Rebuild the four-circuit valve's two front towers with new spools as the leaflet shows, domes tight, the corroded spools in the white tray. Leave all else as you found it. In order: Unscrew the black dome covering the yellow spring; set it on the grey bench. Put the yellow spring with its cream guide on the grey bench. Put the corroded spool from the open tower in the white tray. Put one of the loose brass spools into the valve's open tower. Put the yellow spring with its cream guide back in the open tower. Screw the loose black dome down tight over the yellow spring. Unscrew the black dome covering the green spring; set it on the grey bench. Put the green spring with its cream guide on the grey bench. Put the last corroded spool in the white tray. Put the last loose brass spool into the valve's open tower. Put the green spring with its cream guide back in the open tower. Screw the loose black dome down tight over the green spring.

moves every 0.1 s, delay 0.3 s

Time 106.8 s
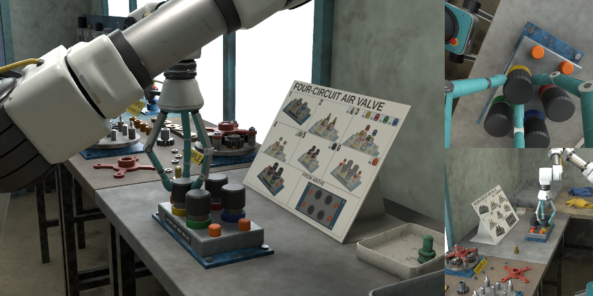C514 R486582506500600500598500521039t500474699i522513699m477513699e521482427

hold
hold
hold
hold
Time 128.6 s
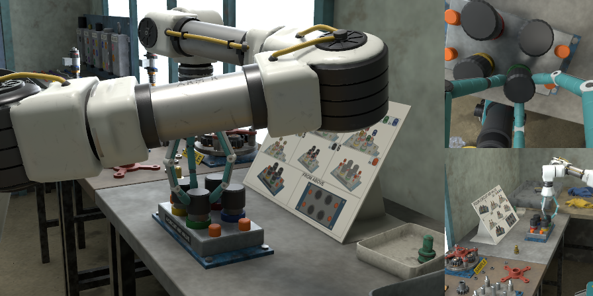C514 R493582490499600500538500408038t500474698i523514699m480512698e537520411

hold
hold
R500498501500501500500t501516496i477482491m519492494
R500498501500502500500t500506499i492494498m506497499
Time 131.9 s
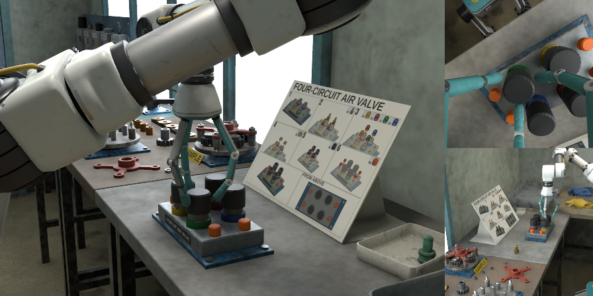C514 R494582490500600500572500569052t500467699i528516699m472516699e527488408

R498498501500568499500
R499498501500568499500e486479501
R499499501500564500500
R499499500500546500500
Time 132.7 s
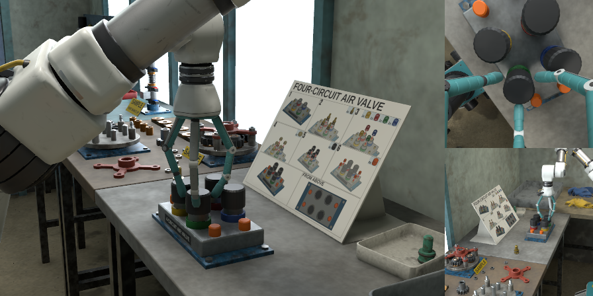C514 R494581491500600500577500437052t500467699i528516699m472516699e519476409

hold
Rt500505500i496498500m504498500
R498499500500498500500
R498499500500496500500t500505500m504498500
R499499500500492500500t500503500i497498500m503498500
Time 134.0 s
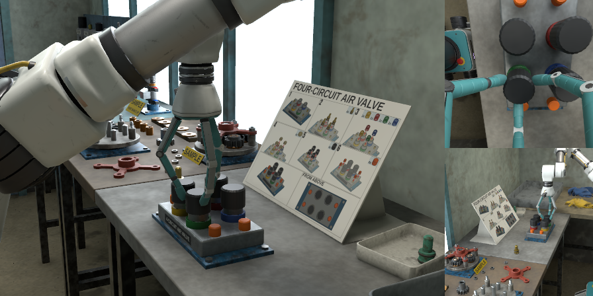C514 R494581490500600500600500510039t500474699i522515699m477512699e524484408

R498499501500432500500e510519498
R498498501500432500500
R498498501500432500500m520491494
R498499501500432500500
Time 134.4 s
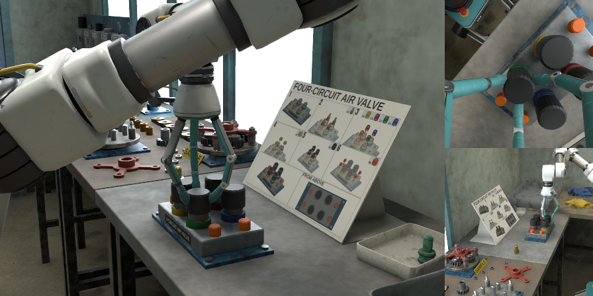C514 R494581490500600500563500578039t500474699i522514699m478512699e528491408

R498499500500432500500e508519499
R498498500500432500500
R498498500499432500500
R498499501500432500500e507518499
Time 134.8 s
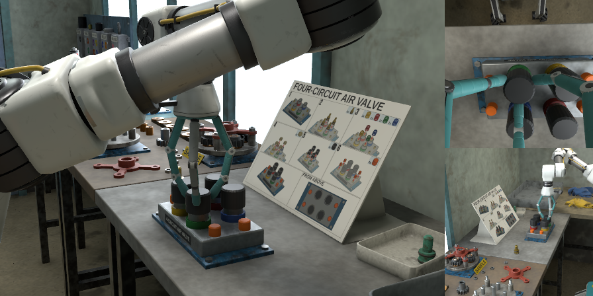C514 R494581490500600500489500599039t500474699i522514699m478512699e531497408

R498499501500432500500i483485494m521491493
R498499500500432499500
R498498500500432499500e505517500
R498498500500432499500
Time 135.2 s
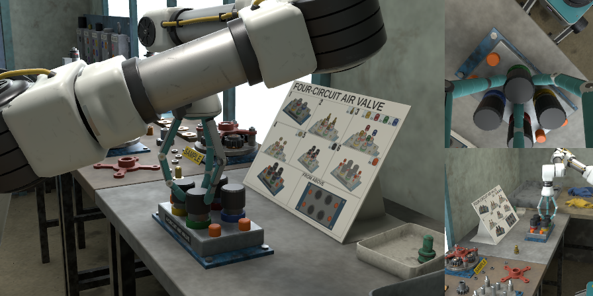C514 R494581491500600500422500563039t500474699i523514699m478513699e533502408

R498499500499432500500
R499499500499432500500e505516499
R499499500499432500500
R499498499500432500500
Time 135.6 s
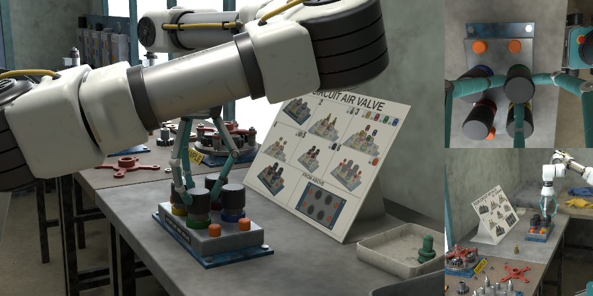C514 R494581491500600500401500489039t500474699i523513699m479513699e535508409

R499499500500432500500e504516499
R499498500500432500500
R499498500500432500500
R499499500500432500500t500515496m519490494e503516500
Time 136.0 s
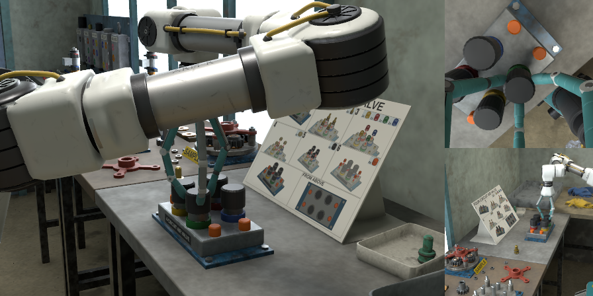C514 R494581491500600500438500422039t500474699i523513699m479513699e536513410

R499499500500432500500
R499498500500435500500
R499499500500454500500
R499499501500475500500
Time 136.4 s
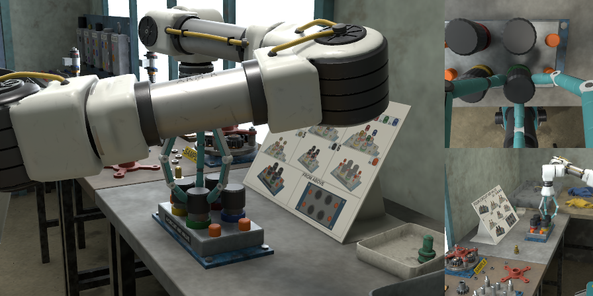C514 R494581490500600500512500401039t500474699i523513699m479513699e537518411

hold
hold
hold
hold
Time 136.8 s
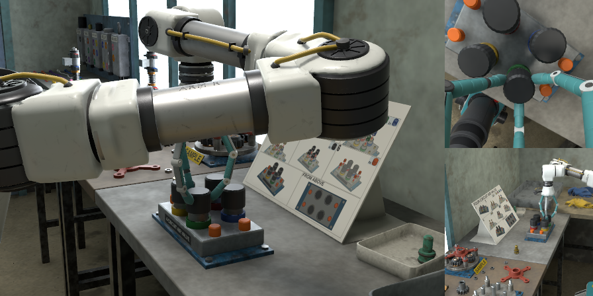C514 R494581490500600500550500413039t500474699i523513699m479513699e537521412

Rt500508498i490493497m510495497
R499499501500502500500t500499500i500500501m500500501
R499499501500503500500i501500500m499500500
R499499500500508500500t500498500i502500500m499501500e499495496
R499499500500526500500t500498500i502501499m499501499
R499499500500545499500t500497500i502501500m498501500
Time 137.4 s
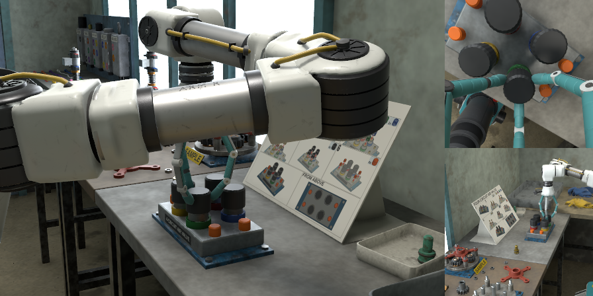C514 R494581490500600500550500413042t500473699i524514699m477514699e537521412

R499499500500559499500m497501500
R499499501500565500500i501501500e498488494
R498499500500567500500t500498500i501501500m498501500
R498499500500568500500i501501500m498501500
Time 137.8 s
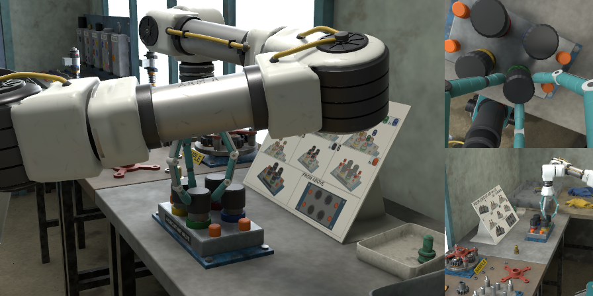C514 R494581490500600500518500402047t500470699i526515699m475515699e537518411

R498499500500568500500e497486494
R499499500500568500500i501501500
R499498501500568499500
R499499501500568499500e497486495
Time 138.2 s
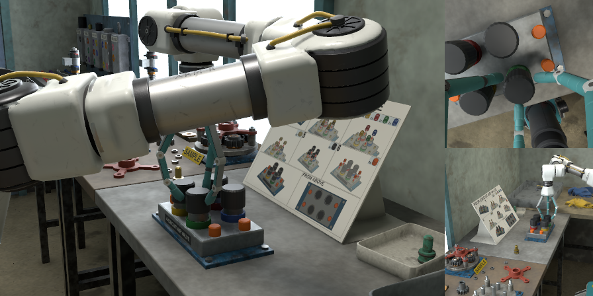C514 R494581490500600500444500417051t500468699i527516699m473516699e536513410

R499499501500568500500
R499499500500568500500e495484495
R499499500500568500500
R498499500500568500500
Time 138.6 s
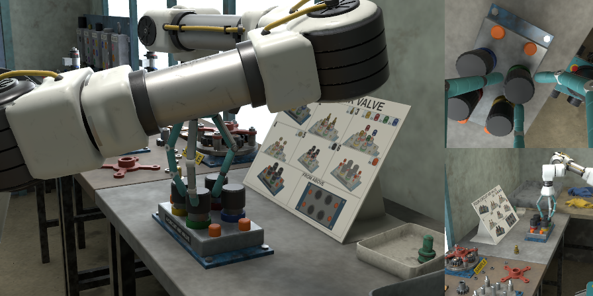C514 R494581491500600500402500481052t500468699i528517699m472517699e535508409

R498499500500568500500e494484496
R499499500500567500500
R499499501500567499500
R499499501500568500500e494485496
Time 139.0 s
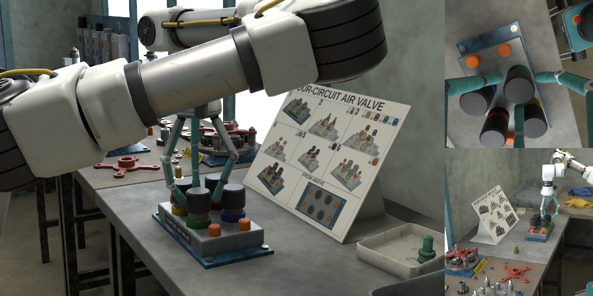C514 R494581490500600500418500557052t500468699i528517699m472517699e533502409

R498499501500568500500
R498499500500568500500
R498499500500568499500e493483496
R499499500500568499500
